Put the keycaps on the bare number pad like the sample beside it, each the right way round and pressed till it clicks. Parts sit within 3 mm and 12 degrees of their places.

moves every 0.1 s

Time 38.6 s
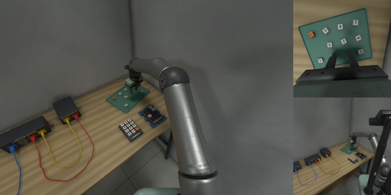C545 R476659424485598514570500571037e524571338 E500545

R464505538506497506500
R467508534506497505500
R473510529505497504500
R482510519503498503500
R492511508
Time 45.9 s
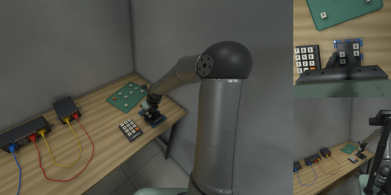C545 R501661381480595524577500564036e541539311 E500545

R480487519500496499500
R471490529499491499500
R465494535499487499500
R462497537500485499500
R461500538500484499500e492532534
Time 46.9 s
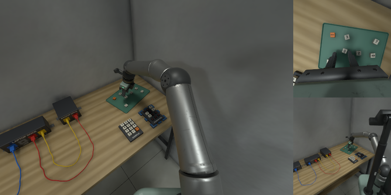C545 R462659418475596509535500594036e526572339 E500545

R469509532500487499500
R475511525500491500500
R485510515501495500500
R495509507
R500506502
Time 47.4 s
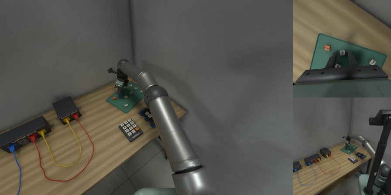C545 R453665427475597506523500597036e511597345 E500545

R501505501
hold
hold
hold
R499507500
R499512501
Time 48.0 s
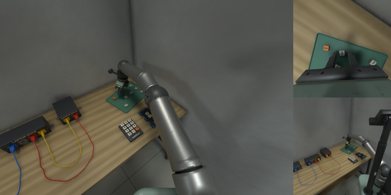C545 R453667427475597506523500597036e511598346 E500545

R499509501
R500502500
hold
hold
R500500500500500500464
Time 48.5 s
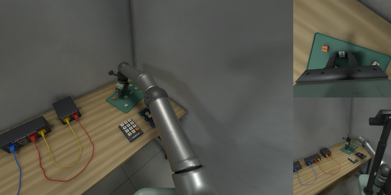C545 R453670427475597506523500597036e511599346 E500545

hold
hold
hold
R500498500
R503493498
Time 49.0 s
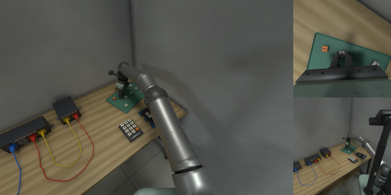C545 R453669427475597506523500597018e511599346 E500545

R508486494
R519482487500504500500
R530482478500508500500
R539484472500510500500
R542489470499512500500
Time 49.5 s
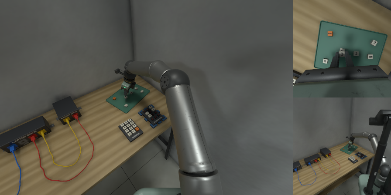C545 R468660417476597510536499593018e526575341 E500545

R542493469499513500500
R542495469499513500500
R543496468499513500500
R543497468499513500500
R543498469500513500500
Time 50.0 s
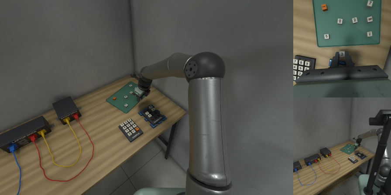C545 R491657400479596516558500581018e540552326 E500545

R542499470499513500500
R542500469499512499500
R541502470499512499500
R536504474500511500500
R529506480500509500500
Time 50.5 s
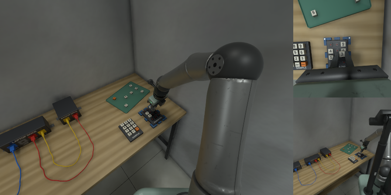C545 R513658384483596520575500566018e547540312 E500545

R516508489
R504509497
R500508500
R500504500
R500502500
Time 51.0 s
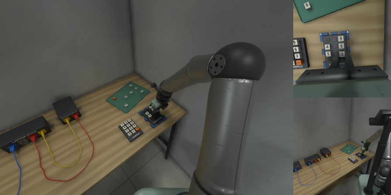C545 R516662383484597520577500564018e548540312 E500545

hold
hold
hold
R499503501
R499507501
R500509500
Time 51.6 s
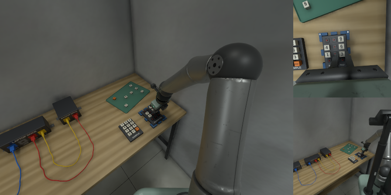C545 R516664383483597520577500564018e548541313 E500545

R500509499
R499511500
R499512501
R499513501
R499512501
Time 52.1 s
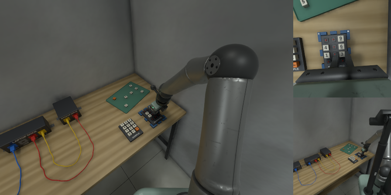C544 R515666383483596521577499564018e547542315 E500545

R499506500
R500501500
R500500500
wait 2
R500500500500500500518
hold
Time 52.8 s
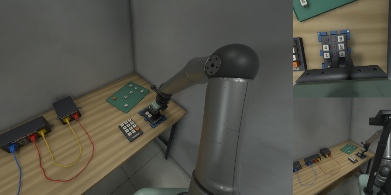C545 R516666383484597520577500564023e548542314 E500545

hold
hold
R498497502
R495491507
R489487517
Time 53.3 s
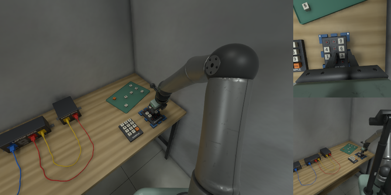C545 R514663385484597520577500564036e547542314 E500545

R481487529501501501500
R474489538502501502500
R471493543502501502500
R470496545503501502500
R470498546503501503500
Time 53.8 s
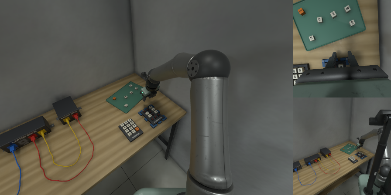C545 R499659407481595524578500563036e541550324 E500545

R470498546504501503500
R470500546504501502500
R469501545503501502500
R470503545503502502500
R470504546504502502500
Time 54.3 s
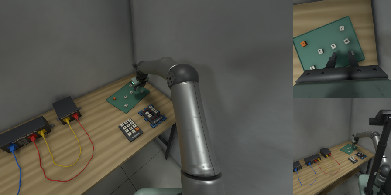C545 R482659432477593529579500561036e530568337 E500545

R469505546504501503500
R473507542503501502500
R477509535503501502500
R484510524
R494510511
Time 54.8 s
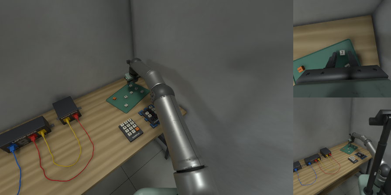C545 R470664450475591533580500560036e517596347 E500545

R499508503
R500506500
R500504500
R501501500
hold
hold
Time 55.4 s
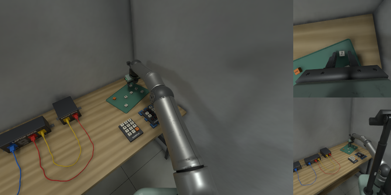C545 R470666450475591534580500560036e517599347 E500545

hold
R499506500
R499511500
R499509501
hold
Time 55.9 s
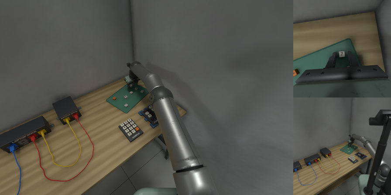C545 R470669451475591534580500560036e516601348 E500545

hold
hold
R500500500500500500464
hold
hold
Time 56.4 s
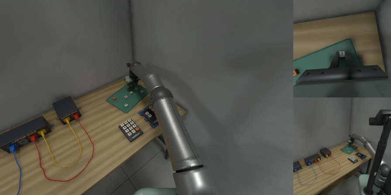C545 R470669451475591534580500560018e516601348 E500545

hold
R501496498
R502490495
R506484487
R511482475500499500500
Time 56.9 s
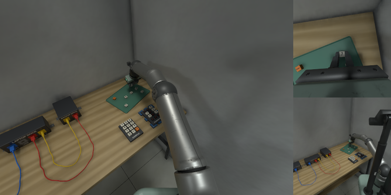C545 R472664446475591534580500560018e519592346 E500545

R516483465
R517487458e526445479
R518491455499499500500e524452477
R519493454499498500500e520457476
R519495454e518462475
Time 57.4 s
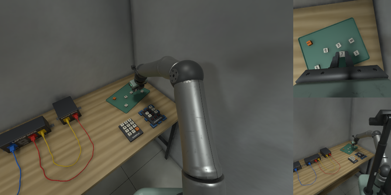C545 R482658423474590534579500561018e532563334 E500545

R519497454499499500500
R519498454499498500500
R519499454
R519500454
R518501454499499500500
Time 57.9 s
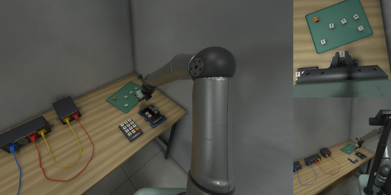C545 R492657398473590533578500563018e540546320 E500545

R517502458
R515505465500499500500
R511507475
R505509488
R501509498
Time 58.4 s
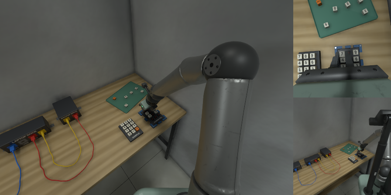C545 R498660384473590533577500564018e545540312 E500545

R500507501
R499503500
R499501500
hold
hold
hold
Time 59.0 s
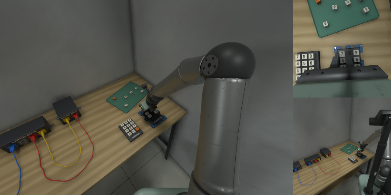C545 R498662384473590533577500564018e544541313 E500545

R500505500
R500509500
R500509501
R500508501
R499510501
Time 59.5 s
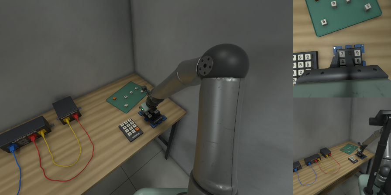C545 R498665385473590533577500564018e543542316 E500545

R498512501
R498513501
hold
R499507501
R500502500
R500501499499499499500
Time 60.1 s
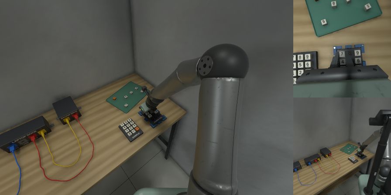C545 R498665384473590533577500564018e543542315 E500545

hold
hold
R500501500500500500518
hold
hold
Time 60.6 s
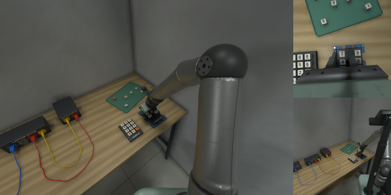C545 R498666384473591533577500564036e543543316 E500545

hold
R500499500
R497494502
R494488506499500500500
R485485516497500498500
R476486525494499495500
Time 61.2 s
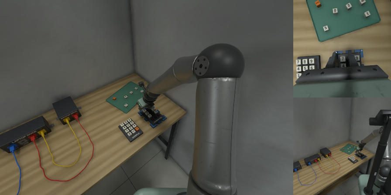C545 R493660390475592530577500564036e541542315 E500545

R469491530491499493500
R468495533490499492500
R467498534491498491500
R467501534491498491500
R469503534491499492500
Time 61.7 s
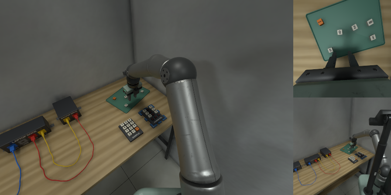C545 R475659407490599511574500567036e524558329 E500545

R470505533491499492500
R474507528493499493500
R479510522495499494500
R488511514497499497500
R495511506499500499500
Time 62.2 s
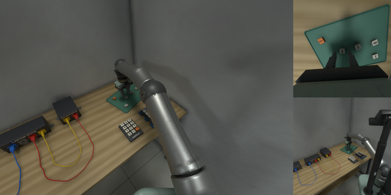C545 R464664419500600499573500568036e507587341 E500545

R500506502
R500504500
R500503500
hold
hold
hold
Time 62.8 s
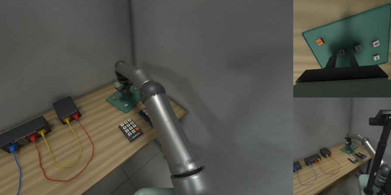C545 R464666419500600500573500568036e507589341 E500545

R500506501
R499511501500499500500
R499509500
hold
hold
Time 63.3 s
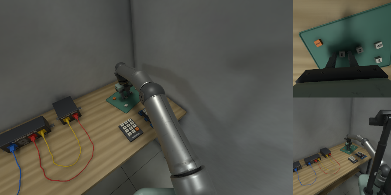C545 R464669419500600500573500568036e506590342 E500545

hold
R500500500500500500464
hold
hold
hold
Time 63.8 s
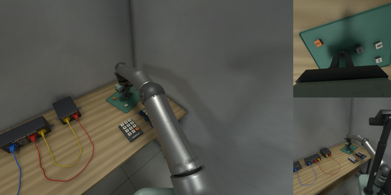C545 R464669419500600500573500568018e506590342 E500545

R501498500
R503492497
R507486493
R516482483
R526481472500501500500
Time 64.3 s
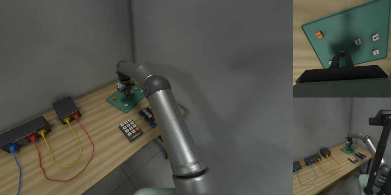C545 R469663413500600500573500568018e510580339 E500545

R533483464
R536488462499501500500
R537492461499502500500
R536494460
R536496459499501500500
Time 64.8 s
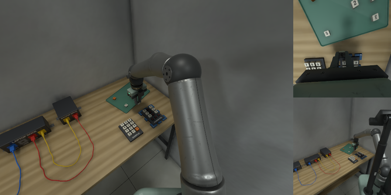C545 R489657392500600501575500566018e525553326 E500545

R537498460499502500500
R537500460
R536501461499501499500
R531503466
R525506474500501500500
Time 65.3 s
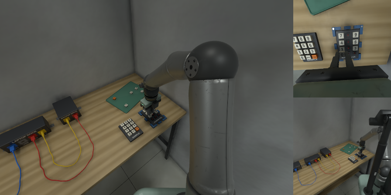C545 R508658372500600500576500565018e534539311 E500545

R514508486
R504509495
R500508500
R500505500
hold
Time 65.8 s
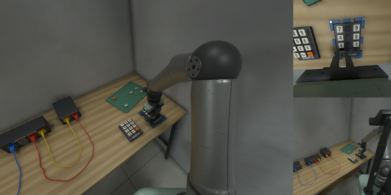C545 R510662370500600500577500564018e536539311 E500545

hold
hold
R499504501
R499508501
R499509501
R500508500e502505507
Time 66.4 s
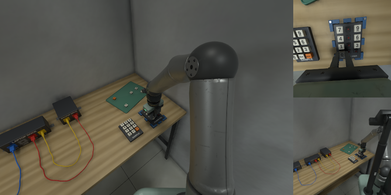C545 R510665370500600500577500564018e535540313 E500545

R500511500
R500513500
R500513500
R500512500
R500507500
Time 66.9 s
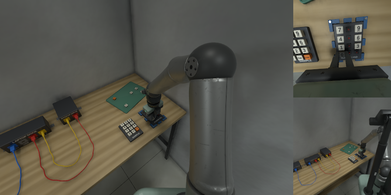C544 R510666371500600501577500564018e536541314 E500545

R500501500
R500500500
hold
hold
R500500500499500500519
hold
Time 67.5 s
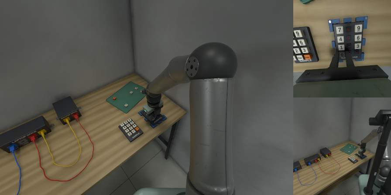C545 R510666370500600500577500564035e536541314 E500545

R500500500500500500500
hold
R498497502
R494491505
R484487511500499500500
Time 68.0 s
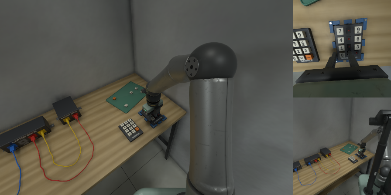C545 R509664371500600500577500564037e535541313 E500545

R472487520501496500500
R462490526501494501500
R458493529501493501500
R457495530501492501500
R456497530501491501500
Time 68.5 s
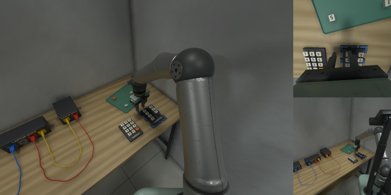C545 R489659385499600501569500572037e528548321 E500545

R456499531501491501500
R456501531501491501500
R456502531502492501500
R456502530502492502500
R456504530501492502500
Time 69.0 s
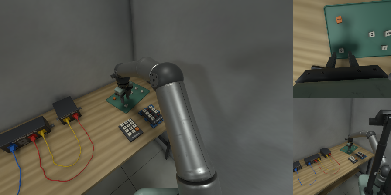C545 R464659402496600502556500583037e515565333 E500545

R457505532501492502500
R460507529501492501500
R466509524501493501500
R477510516502496501500
R491510508
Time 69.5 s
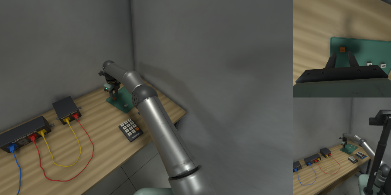C545 R445664415494600502545500590037e499593339 E500545

R499507502
R501505501
R500503501
hold
hold
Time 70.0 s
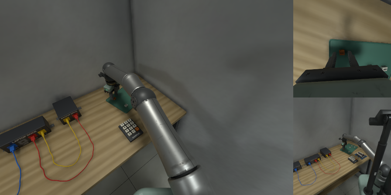C545 R444666416494600503545500590037e498595340 E500545

hold
R500507500
R500512500
R500509500
hold
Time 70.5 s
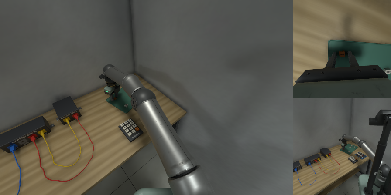C545 R444670415494600503545500589037e498596340 E500545

hold
R500500500500500500463
hold
hold
hold
R500499500
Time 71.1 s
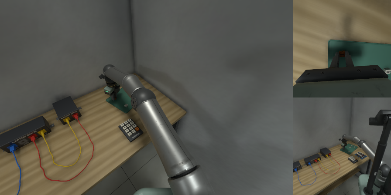C545 R444669415494600503545500589018e498596340 E500545

R503493498
R509487496
R521483490500502500500
R531483484499504500500
R540485480499506500500
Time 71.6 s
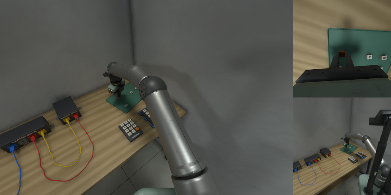C545 R455662410494600504548500587018e507580338 E500545

R543490478500507500500
R544492477500507500500
R544493477499507500500
R544495477499508500500
R544496477499508500500
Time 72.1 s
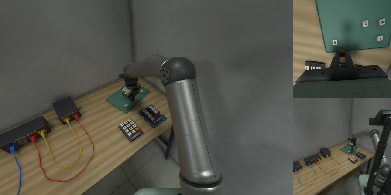C545 R479658398494600505561500579018e523557329 E500545

R544497477499507500500
R544498478500507499500e525478482
R544499478500507499500e524480482
R544500478499507500500e520481481
R545500478499507500500e518483480
